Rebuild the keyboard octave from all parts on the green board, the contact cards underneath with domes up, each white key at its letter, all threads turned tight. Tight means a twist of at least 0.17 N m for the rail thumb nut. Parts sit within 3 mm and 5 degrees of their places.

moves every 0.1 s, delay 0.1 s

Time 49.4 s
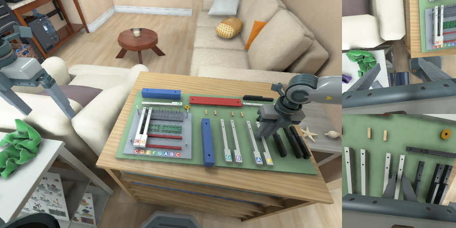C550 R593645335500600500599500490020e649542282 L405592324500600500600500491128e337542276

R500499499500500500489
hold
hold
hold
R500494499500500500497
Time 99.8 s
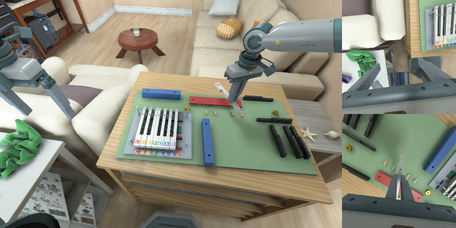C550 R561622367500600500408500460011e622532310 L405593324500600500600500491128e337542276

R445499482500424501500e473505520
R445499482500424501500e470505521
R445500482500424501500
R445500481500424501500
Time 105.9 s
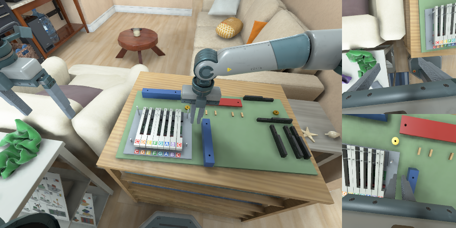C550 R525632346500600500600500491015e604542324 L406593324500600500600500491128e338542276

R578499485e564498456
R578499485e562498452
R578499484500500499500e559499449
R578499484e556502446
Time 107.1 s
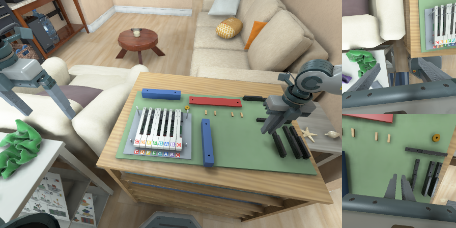C550 R595633334500600500600500491015e653545275 L405593324500600500600500491128e337542276

R532509493
R518507496
hold
hold
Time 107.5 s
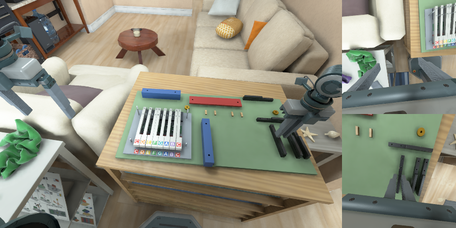C550 R607635331500600500600500491015e657547266 L405592324500600500600500491128e337542276

hold
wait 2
R499499500
hold
R498499500
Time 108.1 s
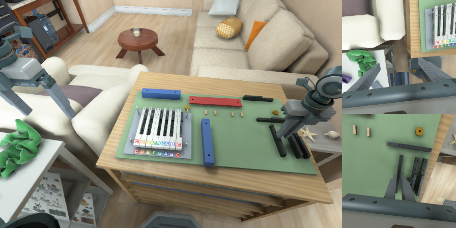C550 R608636331500600500600500491015e657547266 L405592324500600500600500491128e337542276

hold
hold
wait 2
R500503499501500500500
R500507499
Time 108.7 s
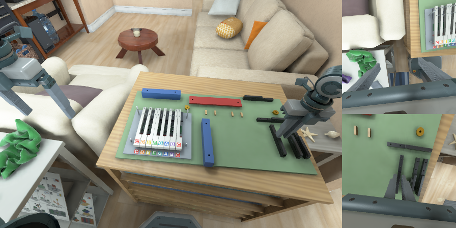C550 R608636331500600500600500491015e657547266 L405592324500600500600500491128e337542276

R500511499
R500513499
R500512499
R500510499
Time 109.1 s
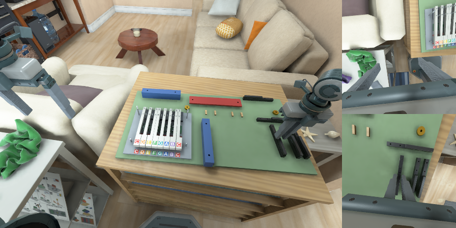C550 R608638331500600500600500491015e657548266 L405592324500600500600500491128e337542276

hold
hold
hold
hold
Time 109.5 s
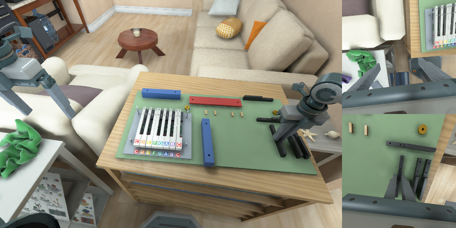C550 R608641331500600500600500491015e657549267 L405592324500600500600500491128e337542276

R500499499500500501485
hold
hold
hold
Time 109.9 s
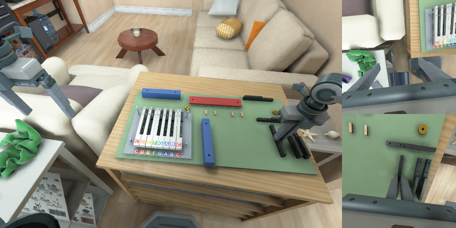C550 R608641331500600500600500491010e657549266 L405592324500600500600500491128e337542276

R500498499
R500491499
R499482499
R492466500e497486504
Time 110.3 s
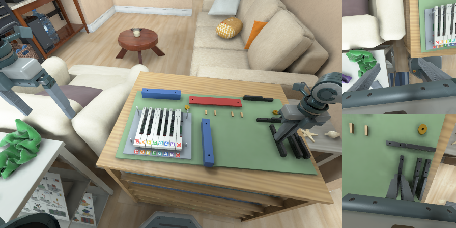C550 R608640331499600500600501491010e657549266 L405592324500600500600500491128e337542276

R482453502e495481509
R466447504e489475521
R451451506
R438464508
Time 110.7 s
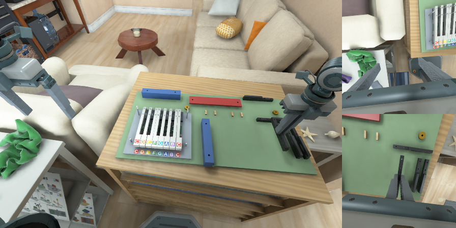C550 R602627332500600501600501491010e656545267 L405592324500600500600500491128e337542276

R431478509
R427490510499500500500e464485560
R426496510e459487561
R426498510e455488560
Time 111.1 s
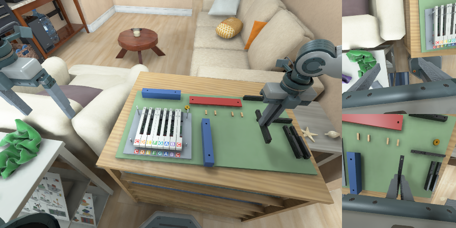C550 R582620336500600500600500491010e649538282 L405592324500600500600500491128e337542276

R426499510e452491558
R426499510e449494556
R425499510500500501500e445494554
R425499510e442495551
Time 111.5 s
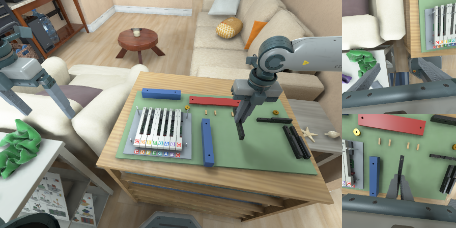C550 R559620339501600500600499490010e635535300 L405593324500600500600500491128e337542276

R425499510e439496548
R426499510e436498545
R426499510500500501500e436500541
R426499510e435501537
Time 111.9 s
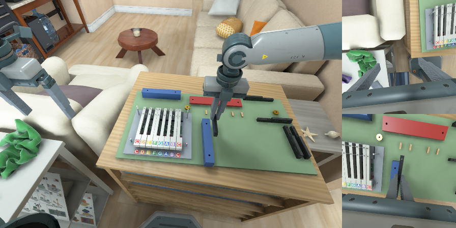C550 R537620343500600499600499490010e617533315 L405592324500600500600500491128e338542276

R426499510e432503534
R426499509500500501500e431503530
R426499510e430503526
R426499510e430504522
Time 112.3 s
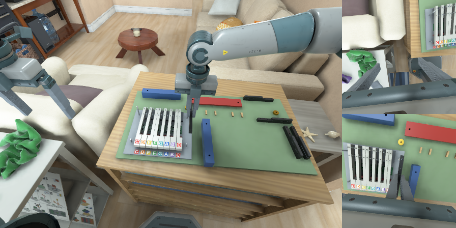C550 R514620346500600498600500490010e597533326 L406593324500600500600500491128e338542276

R426499510500500501500e430504518
R426499510
R427500510
R431505509
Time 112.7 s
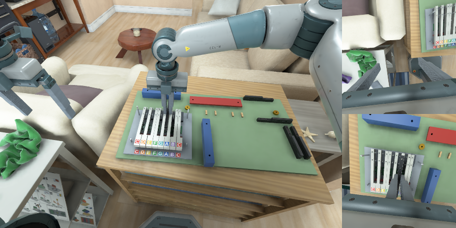C550 R492620350500600498600500490010e575534332 L406593324500600500600500491128e338542276

R437510508
R450514506
R464514505
R479512503
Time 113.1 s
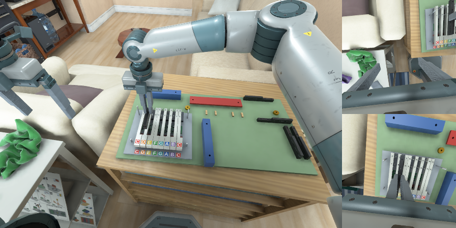C550 R473623352500600498600500490010e556538334 L406593324500600500600500491128e338542276

R490508501
R497505500500500500500
R500504499
R501503499
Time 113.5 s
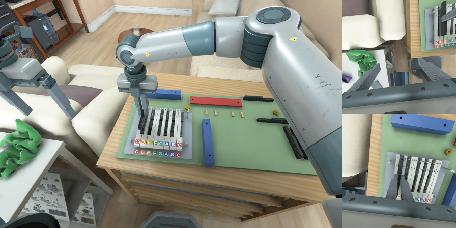C550 R469626353500600498600500490010e550541334 L406593324500600500600500491128e338542276

R501503499
R501503499
R501503499
hold
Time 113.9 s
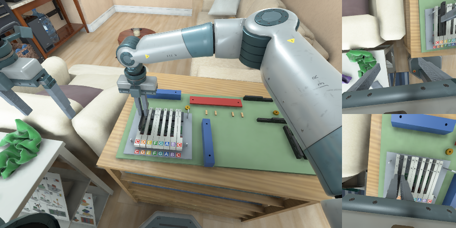C550 R469627353500600498600500490010e550541334 L406593324500600500600500491128e338542276

R501502499
hold
R501501499
hold
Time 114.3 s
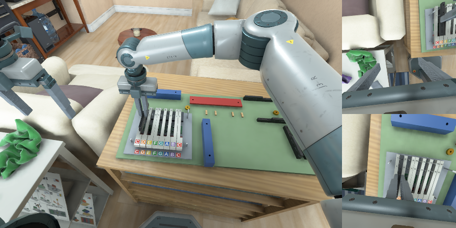C550 R469628353500600498600500490010e550542335 L406593324500600500600500491128e338542276

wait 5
R502499498
hold
hold
hold
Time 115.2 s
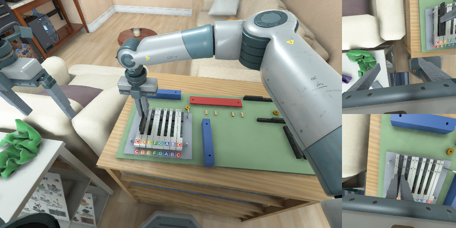C550 R469628353500600498600500490010e550542335 L406593324500600500600500491128e338542276

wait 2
R501501499500499501500
R501503499
R501506499
R501508499
R501509499500500500500
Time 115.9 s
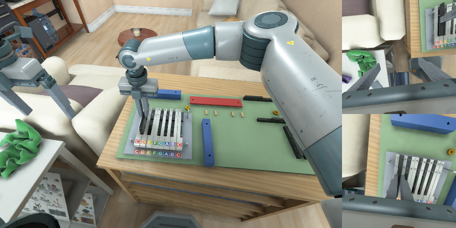C550 R469629353499600498600500491010e550543335 L406593324500600500600500491128e338542276

R501510499
R501511499
R500512499502500500500
R500512498503500500500
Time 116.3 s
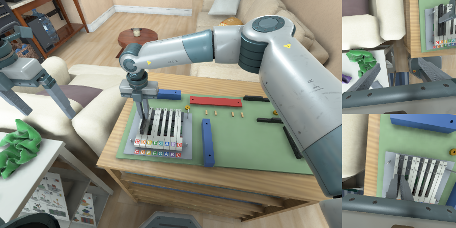C550 R469633353499600497600500491010e550545335 L406593324500600500600500491128e338542276

R500509498
R501505498
hold
hold
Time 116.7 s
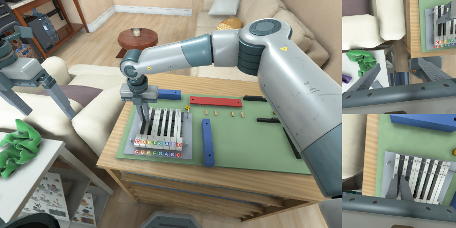C550 R469636353500600500600500491010e550546335 L406593324500600500600500491128e338542276

hold
R501499499500500500510
R501499499500500500508
hold
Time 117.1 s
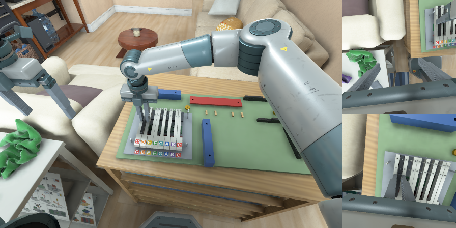C550 R469636353499600500600501491019e550547335 L406593324500600500600500491128e338542276

hold
R501495499
R501487499
R504483499
R510483498
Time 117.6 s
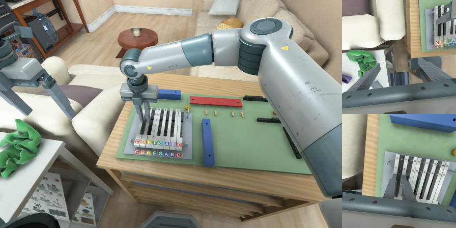C550 R469634353499600500600501491018e550546335 L406593324500600500600500491128e338542276

R523488496e519488500
R539492493
R554496491
R566498489
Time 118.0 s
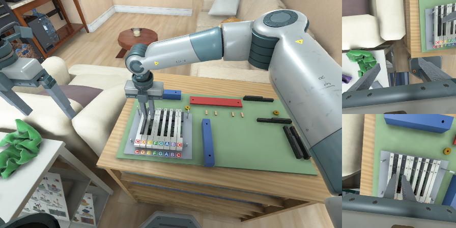C550 R476631352500600500600500491018e555542335 L406593324500600500600500491128e338542276

R573499488
R576499488
R577499488
R577499487e570494481
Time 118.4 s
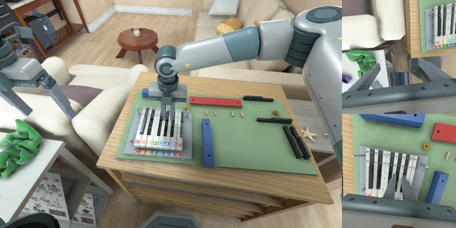C550 R497631349499600501600501491018e575540333 L406593324500600500600500491128e338542276

R578499487
R578499487
R578500487
R578500488e566498466
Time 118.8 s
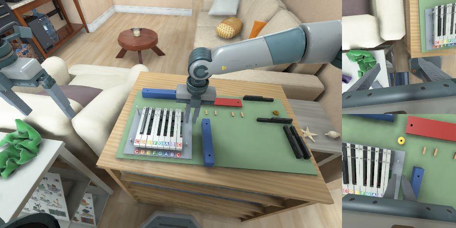C550 R520631345499600501600501491018e597538327 L406593324500600500600500491128e338542276

R577500488
R577499487
R577500487
R577499487e559502451
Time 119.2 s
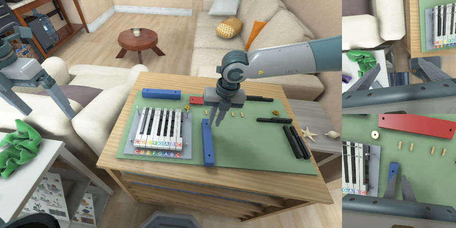C550 R544631342499600500600501491018e618538315 L406593324500600500600500491128e338542276

R578500487e554501449
R577500487
R577499487
R577500487
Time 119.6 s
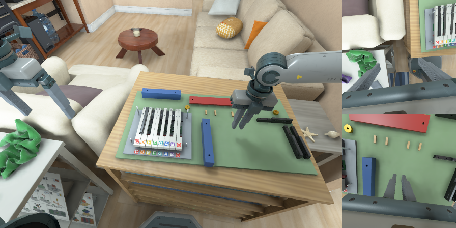C550 R567631339499600500600501491018e636538300 L405592324500600500600500491128e337542276

R577499488
R577500488e536509443
R577500488e532507443
R577500487
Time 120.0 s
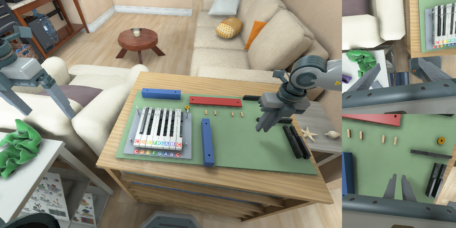C550 R590631335499600500600501492018e649541281 L405592324500600500600500491128e337542276

R575502487
R572507488
R562511490
R548514492
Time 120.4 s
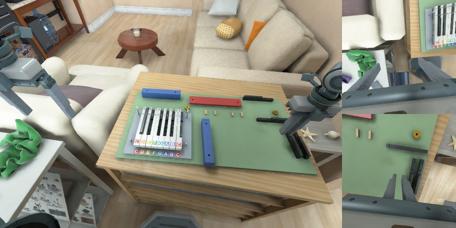C550 R612632332499600500600501491018e658544264 L405593324500600500600500491128e337542276

R531512495
R516508497
R507504498
hold
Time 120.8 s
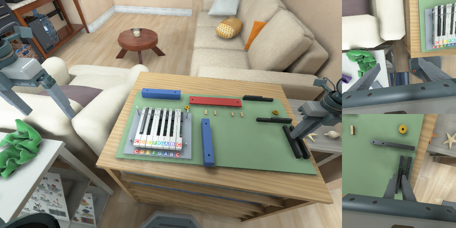C550 R622636330499600500600501491018e660547257 L405592324500600500600500491128e337542276

hold
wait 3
R499499500
R498499500
hold
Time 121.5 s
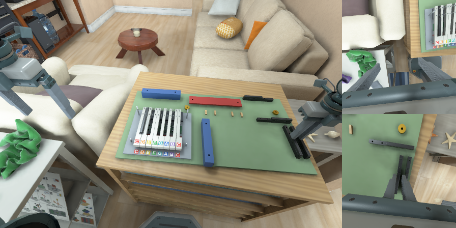C550 R623636330499600500600501491018e660548257 L405593324500600500600500491128e337542276

hold
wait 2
R500500498
R500502497500501499500
R500508497
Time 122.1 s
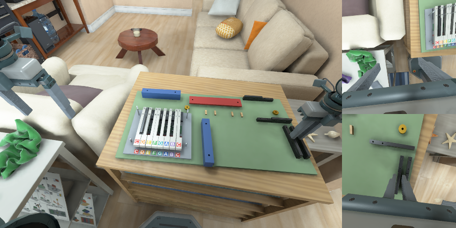C550 R622636330499600500600501491018e660548257 L405593324500600500600500491128e337542276

R499513498e498500506
R499514499 Le500498500
R500511499
R500506499
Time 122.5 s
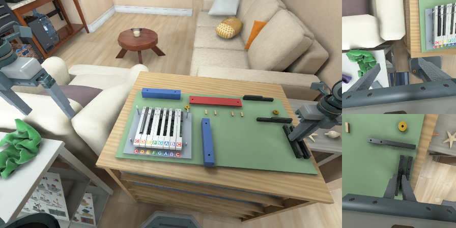C550 R622640330500600500600500490018e660547258 L405592324500600500600500491128e337542276

hold
hold
hold
hold
R500499499500500500482
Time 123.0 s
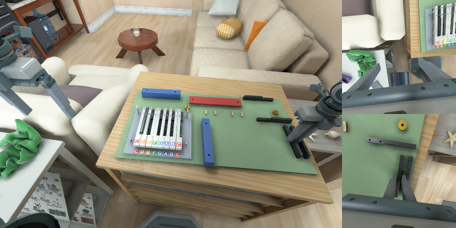C550 R622641330500600500600500490018e660547258 L405592324500600500600500491128e337541276

hold
hold
hold
R500494500
R500486500
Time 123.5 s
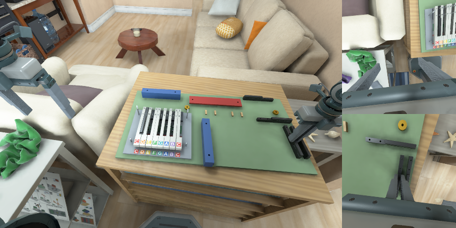C550 R622641330500600500600500490010e660547258 L405592324500600500600500491128e337541276

R496471500
R489455500
R475447502
R459448505
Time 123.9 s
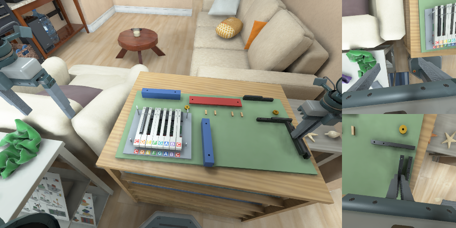C550 R621632330500600500600500490010e660546257 L405592324500600500600500491128e337541276

R443460508
R432475510e480478548
R426488510e474480556
R422495510e470481559
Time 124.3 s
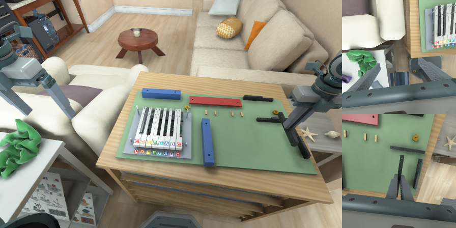C550 R604621333501600500600499490010e657541265 L405592324500600500600500491128e337541276

R421498509499500501500
R421499510
R421499510
R421500510e452490561
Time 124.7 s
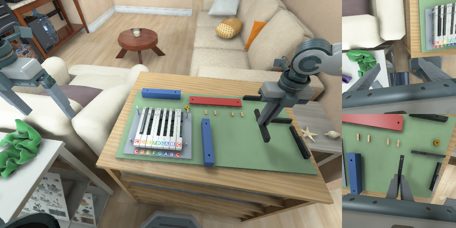C550 R581620336501600499600499490010e647535284 L405592324500600500600500491128e337541276

R421500510e446489560
R421500510
R421499510
R421499510500500501500
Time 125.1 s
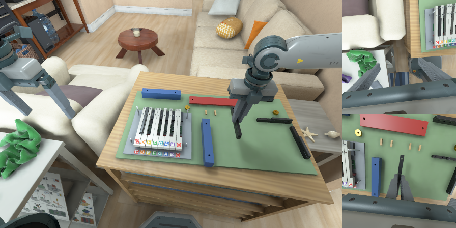C550 R557620340501600499600499490010e632532302 L405593324500600500600500491128e337541276

R422499510e434498548
R422500510499499501500e432498544
R422500510
R422500511
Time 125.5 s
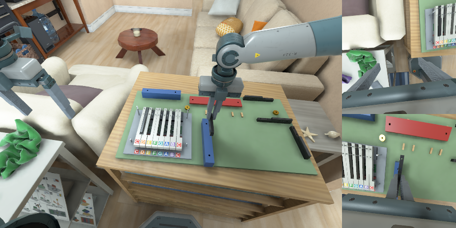C550 R533621343501600498600499491010e613531317 L405593324500600500600500491128e338541276

R421499510500500501500
R422499510e428503527
R422499510e426503523
R422499510
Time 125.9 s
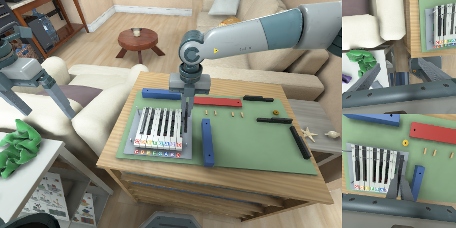C550 R509621347501600497600499491010e591531327 L406593324500600500600500491128e338541276

R424502510
R427507510500500501500
R437512508
R452515506
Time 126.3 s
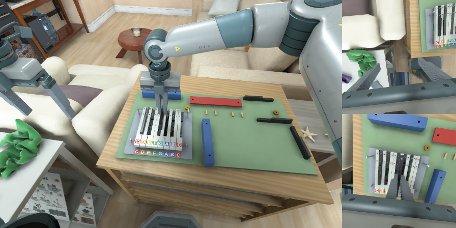C550 R486622351501600496600499491010e569533333 L406593324500600500600500491128e338541276

R469514503
R484511502
R494507500
R499505500
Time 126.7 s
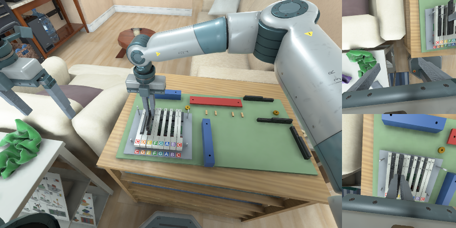C550 R476626352500600497600500491010e557538334 L406593324500600500600500491128e338541276

R500504499
R501503499
R501503499
R501502499
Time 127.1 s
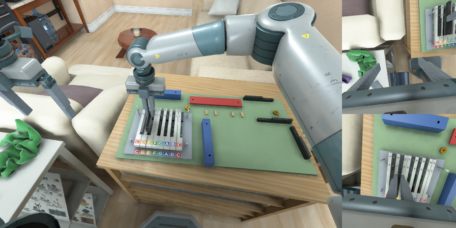C550 R476628352500600497600500491010e556539334 L406593324500600500600500491128e338541276

R501502499
R501502499
hold
R501501499
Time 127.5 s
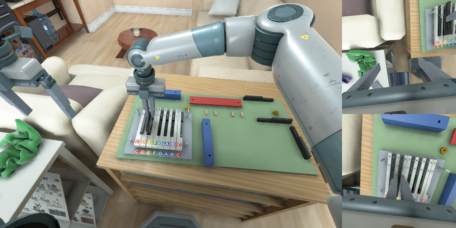C550 R476629352500600497600500491010e556540335 L406593324500600500600500491128e338541276

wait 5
R501499498
R502499498
hold
hold
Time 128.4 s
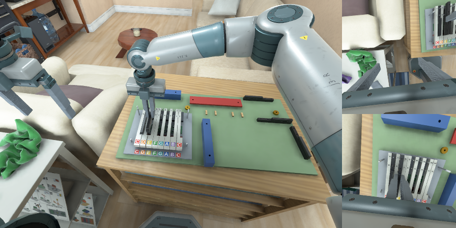C550 R476629352500600497600500491010e556540335 L406593324500600500600500491128e338541276

hold
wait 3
R501501499
R501504499
R501507499
